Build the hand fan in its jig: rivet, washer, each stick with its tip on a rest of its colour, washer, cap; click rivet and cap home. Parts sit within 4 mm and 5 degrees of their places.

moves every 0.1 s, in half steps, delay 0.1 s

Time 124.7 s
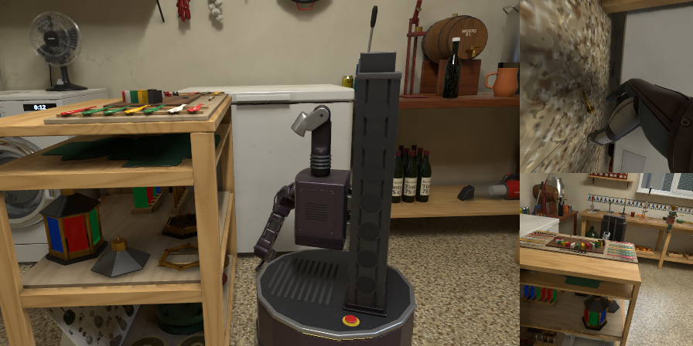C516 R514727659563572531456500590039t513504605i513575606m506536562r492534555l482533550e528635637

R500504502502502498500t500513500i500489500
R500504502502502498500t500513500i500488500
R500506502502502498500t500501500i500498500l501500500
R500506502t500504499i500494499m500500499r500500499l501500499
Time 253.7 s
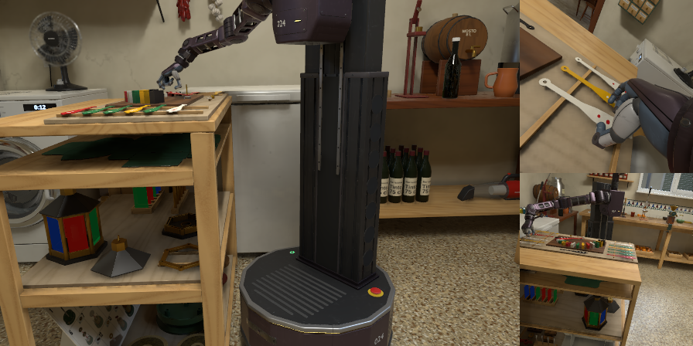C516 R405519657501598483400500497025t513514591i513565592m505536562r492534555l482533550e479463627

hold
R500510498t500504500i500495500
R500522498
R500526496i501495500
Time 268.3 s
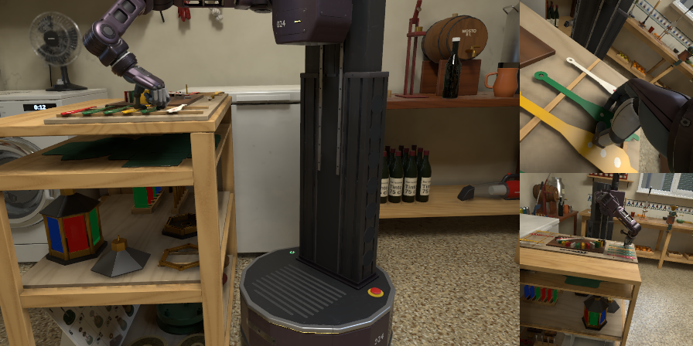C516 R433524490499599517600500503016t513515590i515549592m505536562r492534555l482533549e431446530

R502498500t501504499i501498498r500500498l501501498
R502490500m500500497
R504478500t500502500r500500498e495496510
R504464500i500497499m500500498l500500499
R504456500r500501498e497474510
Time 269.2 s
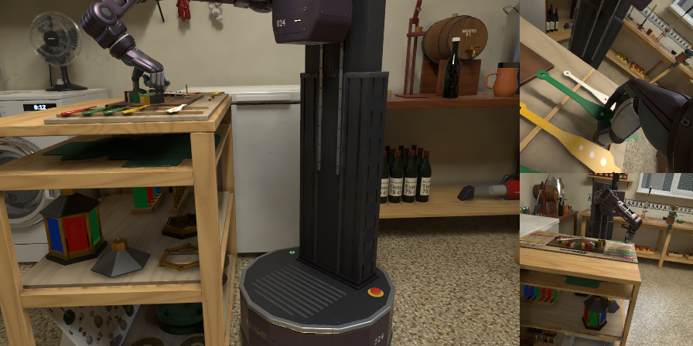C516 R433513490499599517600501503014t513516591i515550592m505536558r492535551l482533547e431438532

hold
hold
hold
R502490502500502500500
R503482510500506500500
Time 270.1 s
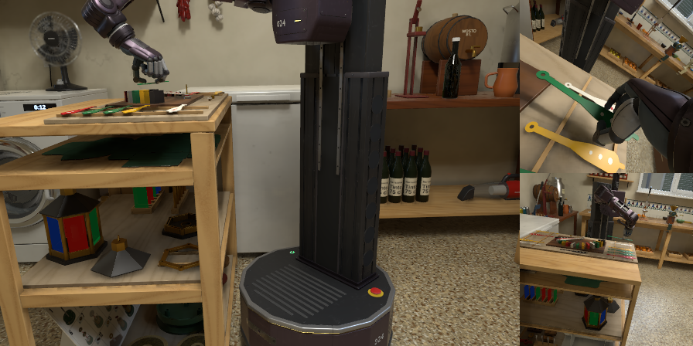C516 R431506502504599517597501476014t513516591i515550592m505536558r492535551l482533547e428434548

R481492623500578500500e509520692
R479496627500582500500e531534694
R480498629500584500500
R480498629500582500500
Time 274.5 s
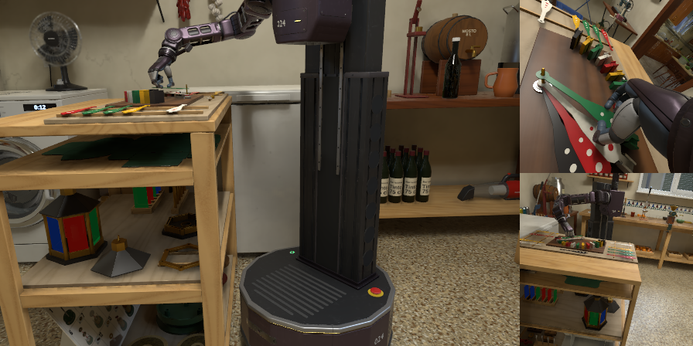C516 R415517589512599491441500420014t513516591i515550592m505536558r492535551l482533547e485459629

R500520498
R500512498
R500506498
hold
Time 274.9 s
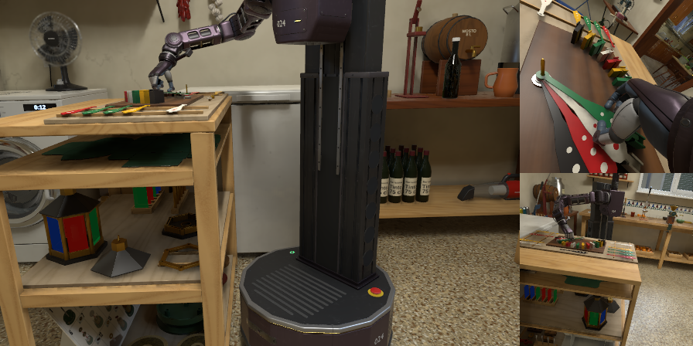C516 R415519589511599492441500420014t513516591i515550592m505536558r492535551l482533547e484460629

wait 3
Ri500498499
Rt499500500i500499500
Rt500498500i500502500
Rt499495500i499505500
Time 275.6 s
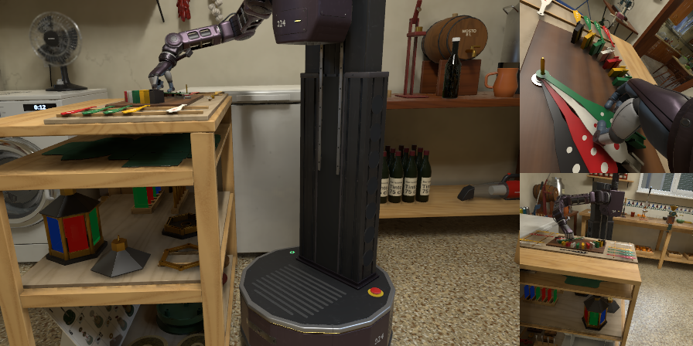C516 R415519589511599492441500420015t513516591i515551592m505536558r492535551l482533547e484460629

Rt499491501i498516499m500500501r500500501l500500501
Rt499490501i498514499m500500502r500499502
Rt500491501i499509499m500500503r500499503
Rm500500503l500500501
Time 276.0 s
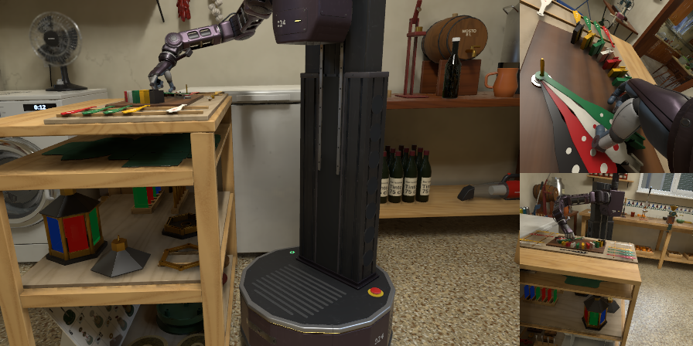C516 R415519589511599492441500420031t512507592i513565591m505536560r492534553l482533548e484460629

Rr500500502l500500501
Rl500500501
Rr500500501l500500501
Rt500500501
Rt500501501
Rt500502501l501499501
Rt499502501
hold
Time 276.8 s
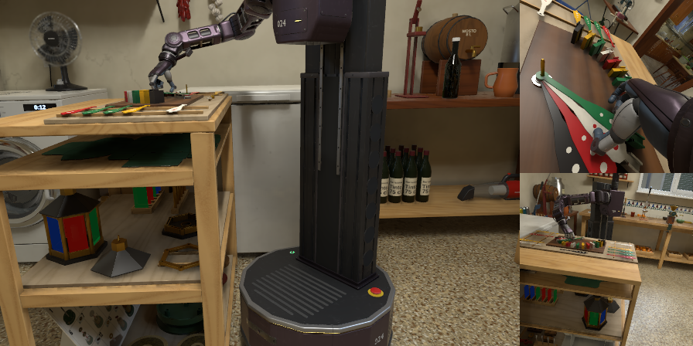C516 R415518590512599492441500420033t513505592i513565591m505536562r492534555l482533550e484460629

Rt499502500
hold
Rt499502500
hold
hold
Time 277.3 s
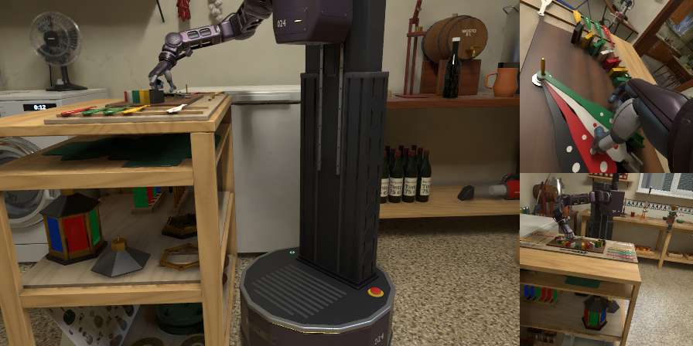C516 R415519590512599492441500420030t512508592i513565591m505536562r492534555l482532550e484460629

hold
Rt500500501
hold
hold
hold
hold
Rt500499501
hold
hold
hold
hold
Rt501499500
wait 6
Rt501499501
hold
hold
Rt502499501
hold
hold
hold
R502502496500500500500
Rt502500501
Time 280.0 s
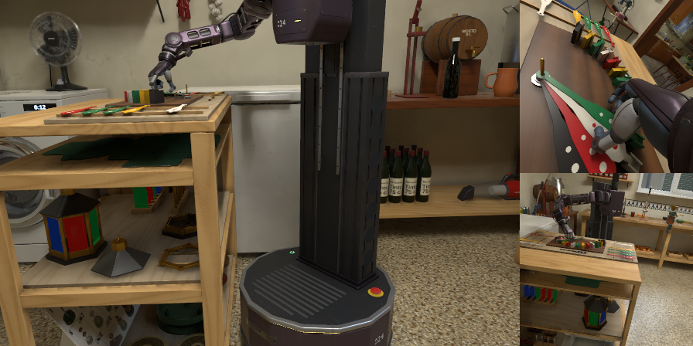C516 R415519589511599492441500419031t513508592i513565591m505536562r492534555l482532550e484460629

hold
hold
hold
hold
hold
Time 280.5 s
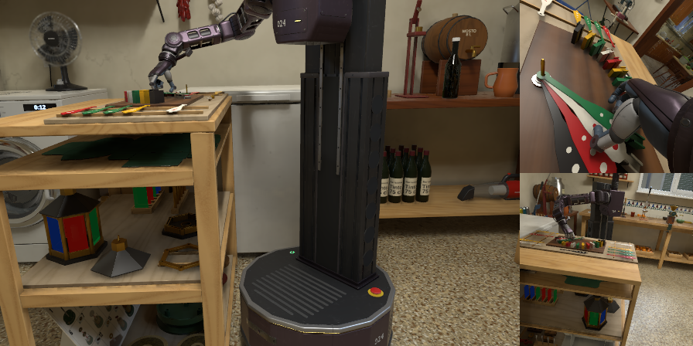C516 R415519589512599492441500419030t515508592i513565591m505536562r492534555l482532550e484460629

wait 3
R502496498t500499500
R502486498
R500466498t499499500
R500442498t498504498
R500436498t499506498
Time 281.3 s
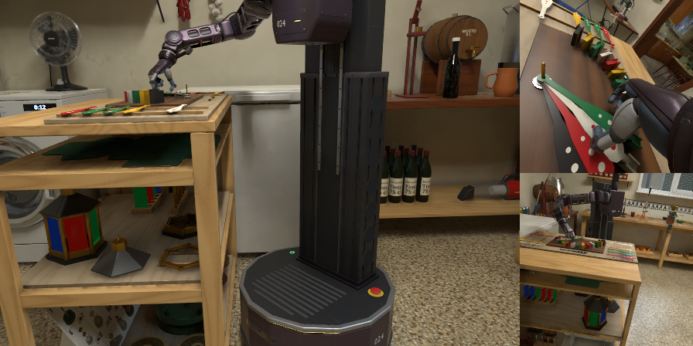C516 R415514589511599492441500420031t514507592i513565591m505536562r492534555l482532550e485458630

R502448496
R500470498
R500486498
hold
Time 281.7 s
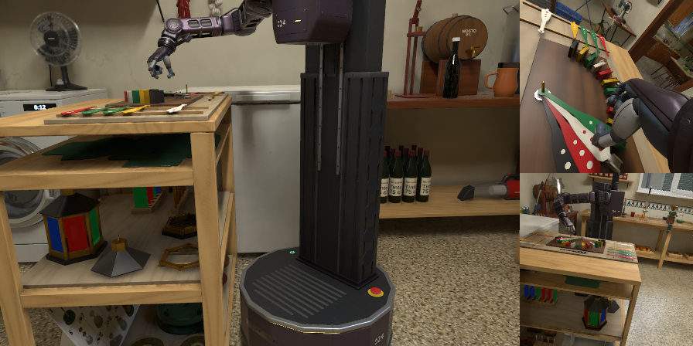C516 R415506589511599492441500420025t514513590i513565591m505536562r492534555l482532550e486456630

hold
hold
B500499496
B498496486
B496492472
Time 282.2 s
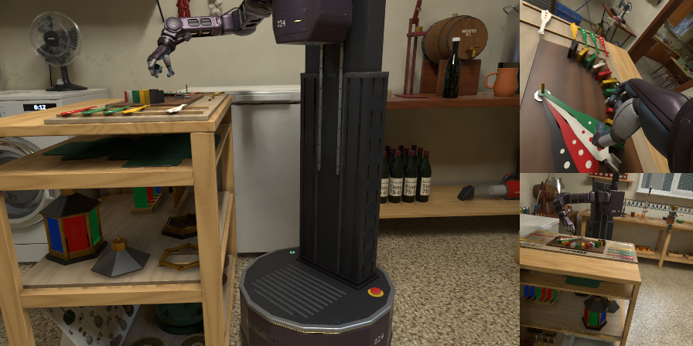C516 R416505590511599492440500420025t514513590i513565591m505536562r492534555l482532550e487456632

B494488457
B492484444
B490482433
B490480428
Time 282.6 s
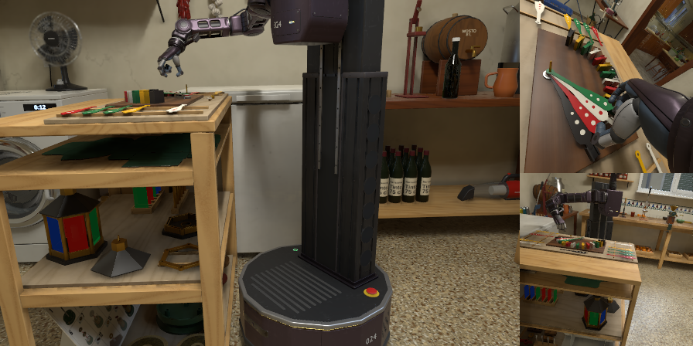C516 R423506613510599490430500429025t514513590i513565591m505536562r492534555l482532550e501456646

B489480426
B489480427
B490481431
B492483438
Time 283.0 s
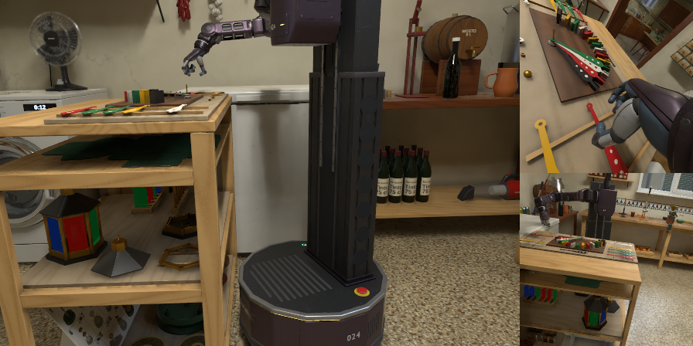C516 R440506647508599488416500445025t514513590i513565591m505536562r492534555l482532550e523456662

B493486448
B495490462
B497494477
hold
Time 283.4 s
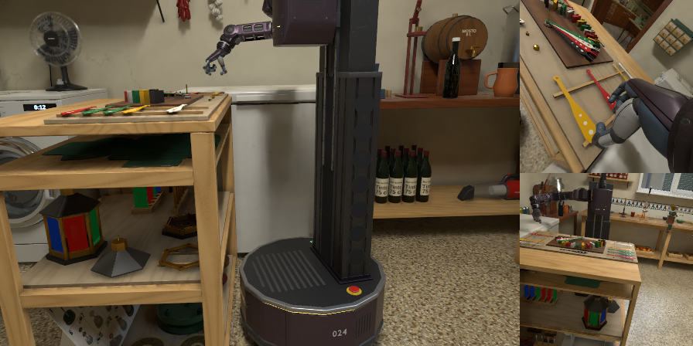C516 R455505666506599487409500458025t514513590i513565591m505536562r492534555l482532550e537456669

hold
hold
hold
hold
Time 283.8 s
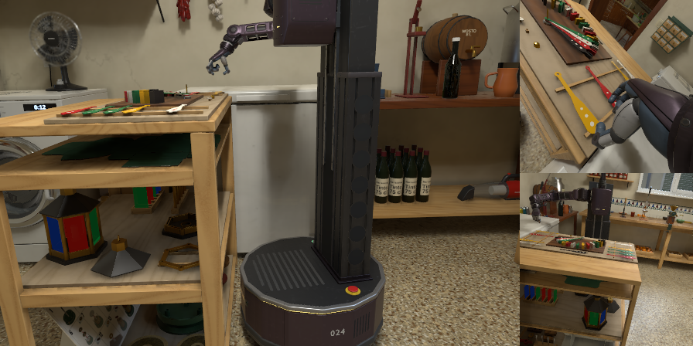C516 R456505667506599487409500458025t514513590i513565591m505536562r492534555l482532550e537456669

R500500494500506500500
R497500488500512500500
R497502478498526500500
R496506472498538498500
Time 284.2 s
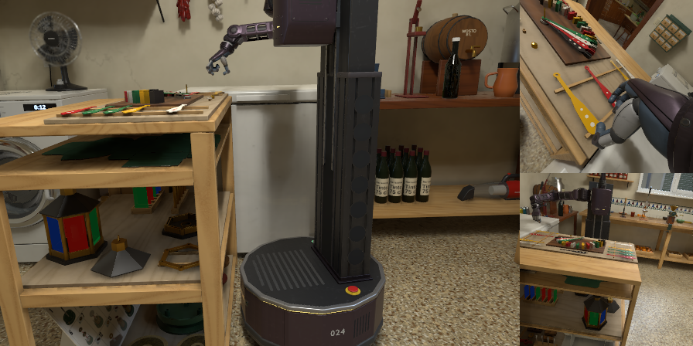C516 R456506665505599486406500466025t514513590i513565591m505536562r492534555l482532550e539456668

R496522468496544498500
R494536466496544500500
R496550472496534500500e506502498
R497554480498522500500e498508500
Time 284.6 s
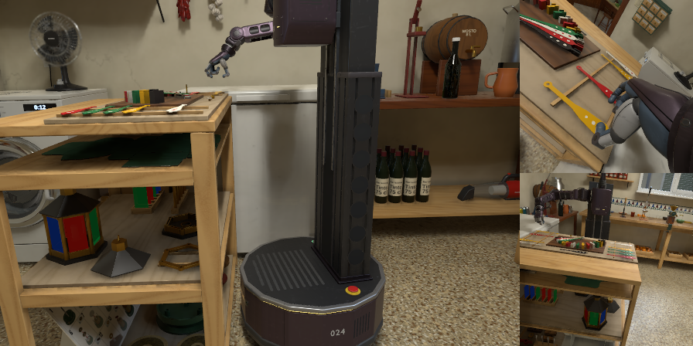C516 R455511660502599483400500490025t514513590i513565591m505536562r492534555l482532550e542453668

R497546490500512500500
R498532496
hold
R500504498
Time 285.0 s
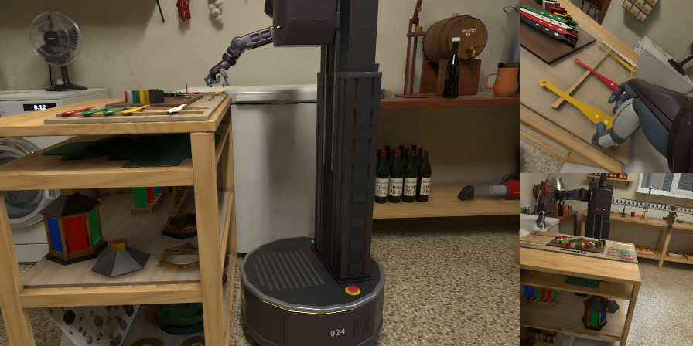C516 R455519659501598483400500498025t514513590i513565591m505536562r492534555l482532550e541455668

hold
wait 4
R498514496t500504500i501495500
R498526494
R496528494
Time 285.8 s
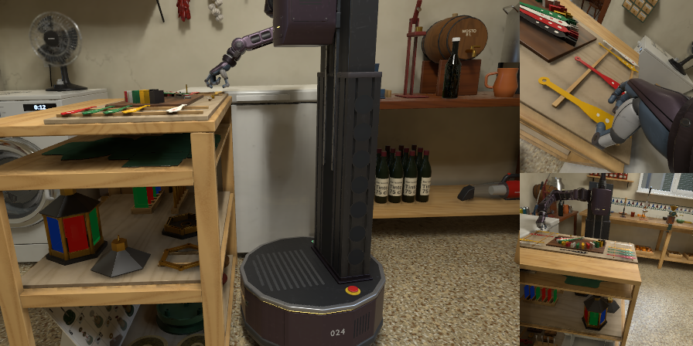C516 R455521658501599483400500497021t514515590i514562591m505536562r492534555l482532550e540455668

R498520496t500502500i500495500
Ri500495500
Rt500502500
Rt501504500i501495500
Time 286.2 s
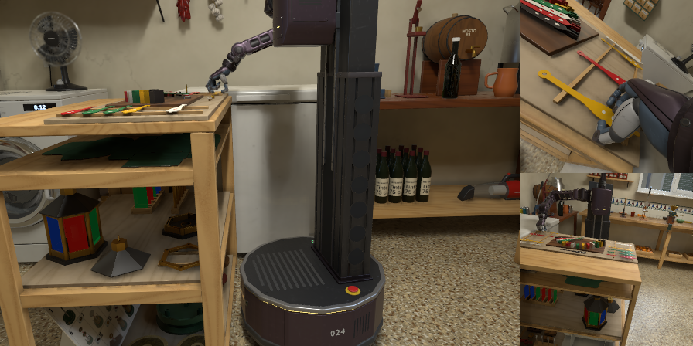C516 R455524658501598483400500497017t514518590i514557591m505536562r492534555l482532550e539455668

Rt501504500i501495500
Rt501504500
Rt500501499i500499499
Ri500499499m500500498r500500498l500501498
Rl500500498
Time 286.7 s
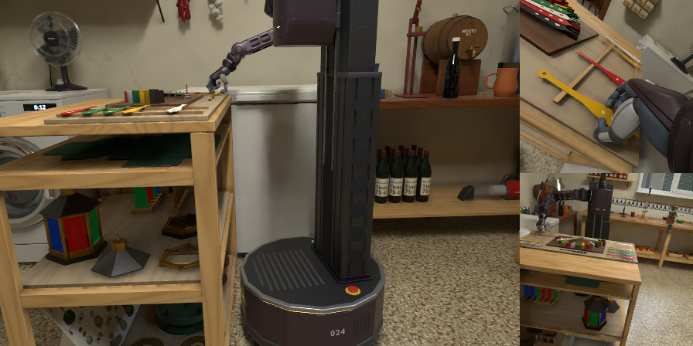C516 R455524658501599483400500497013t514520590i515554591m505536561r492534554l482533549e539455668

Rt500503500i500497500m500500497r500500497l500500498
R498498498l500500498
R498490498
R500480498
R500466496e514502495
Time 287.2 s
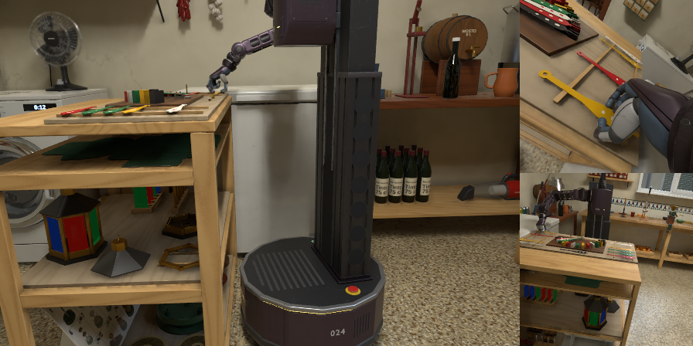C516 R454523658501599483400500497012t514521591i514555592m505536559r492534552l482533547e539455668

R500456496e516500495
R500454496e512492497
R498460498e508490500
R498474498e504494500
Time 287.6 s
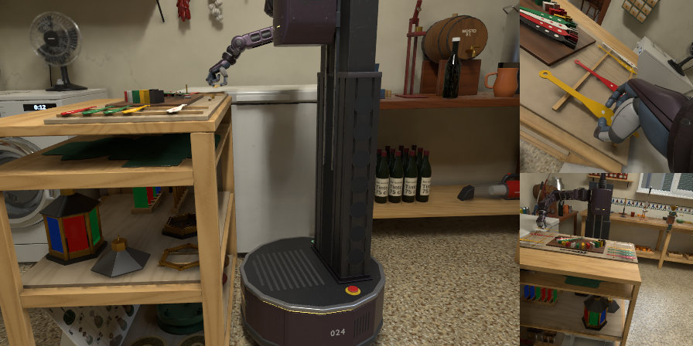C516 R455515658501599483400500497012t514521591i514555592m505536559r492534552l482533547e542454668

hold
hold
hold
hold
R498492494500498500500
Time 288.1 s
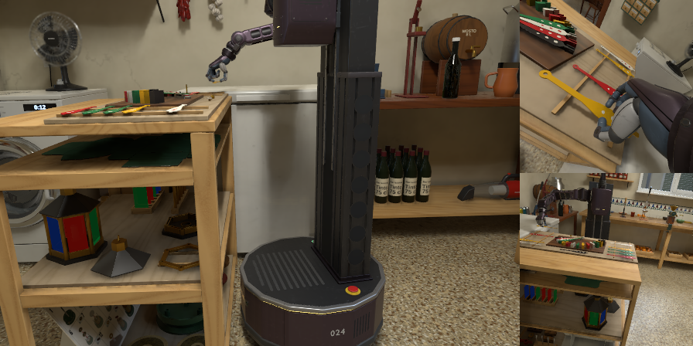C516 R455512658501599483400500497012t514521591i514555592m505536559r492534552l482533547e542454668

R493482488500496500500
R482468469500488500500
R469462446500478500500
R451468417500464500500
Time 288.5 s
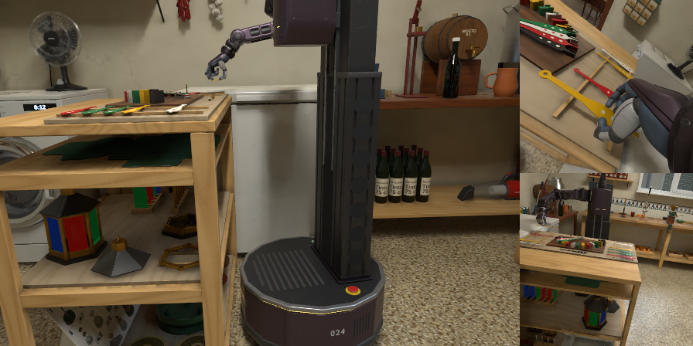C516 R452507653502599483400500490012t514521591i514555592m505536559r492534552l482533547e539452669

R438482393500454500500
R429492378500448502500
R429498374500446500500
R426498372500446500500
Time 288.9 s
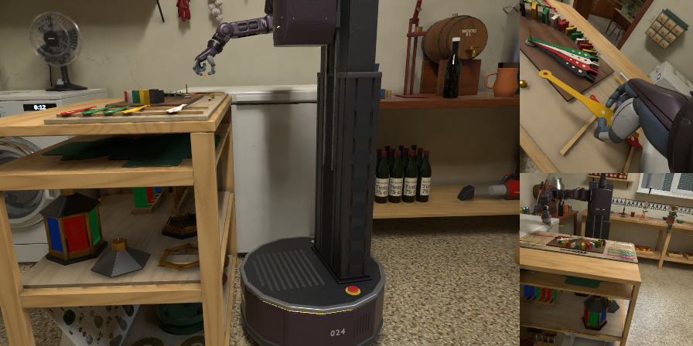C516 R440505632507599485409500458012t514521591i514555592m505536559r492534552l482533547e518450672

R426498372500446500500t499501499i501496498m500501499r500501499l500501500
R426498370500446502500
R428498370500446502500
R430498374500448502500
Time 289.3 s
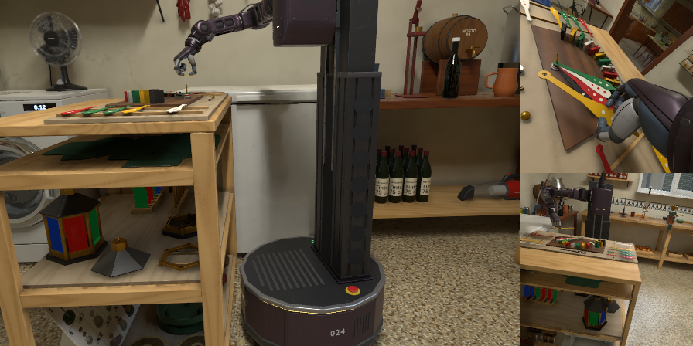C516 R427505611512599488427500432012t514521591i515554592m505537558r492535551l482534547e489446666

R433498380498450500500
R446504399498458500500
R459508422500468502500
R477512455500480502500
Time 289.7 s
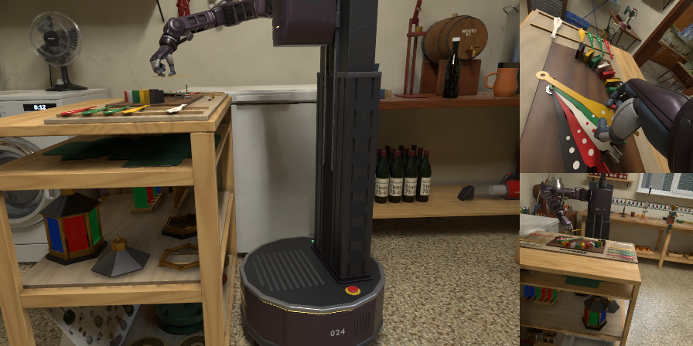C516 R416506589515598492451500413012t514521591i515554592m505537558r492535551l482534547e467446653

R491514479500490502500e473492478
hold
R500502498
R502500498
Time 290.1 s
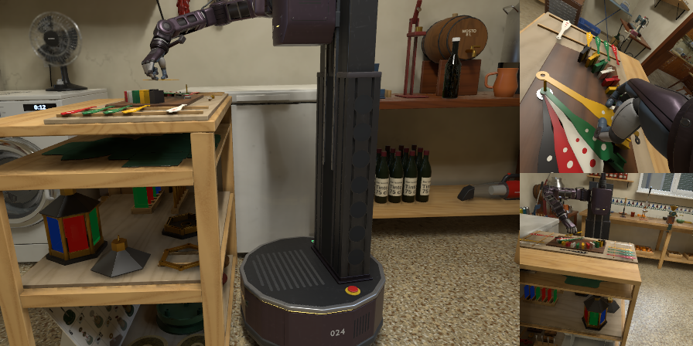C516 R413508585515599493457500410012t514521591i515554592m505537558r492535551l482534547e464445650

hold
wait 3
R504498500
hold
R504498500
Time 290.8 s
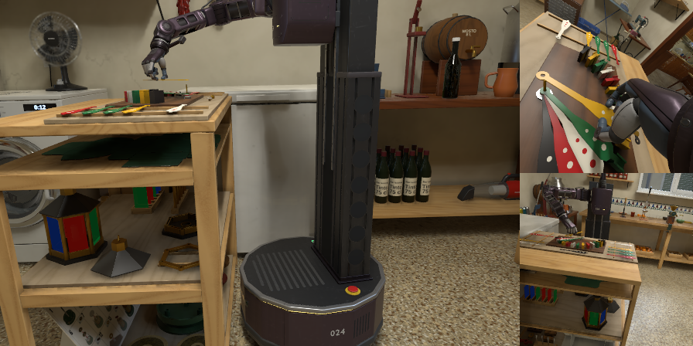C516 R413508585515599493457500410012t514521591i515554592m505537558r492535551l482534547e464445650

hold
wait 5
R502502498500504500500
R500504500500508500500
R500508500502508500500
